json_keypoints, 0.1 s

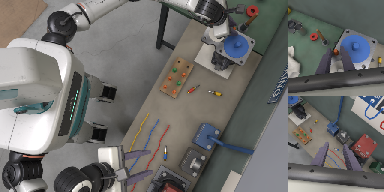R 419 -120 408, 57 19 -80, 31 -95 0, 46. L 657 431 210, 59 18 -79, 30 -96 0, 28. Base. Camera 390 -13 1135, -3 11 -99, 98 21 0
{"right": {"points": [349.9, -142.6, 504.3, 408.2, -88.8, 408.4, 428.9, -151.9, 408.5]}, "left": {"points": [585.9, 408.9, 304.2, 663.7, 407.9, 209.6, 649.4, 454.2, 209.8]}, "base": [0.0, 0.0, 0.000]}

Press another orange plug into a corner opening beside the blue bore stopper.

{"right": {"points": [349.7, -142.5, 504.0, 408.0, -88.7, 408.1, 428.7, -151.8, 408.2]}, "left": {"points": [586.0, 408.9, 307.2, 663.7, 407.9, 212.6, 649.3, 454.2, 212.8]}, "base": [-0.2, 0.0, 0.000]}
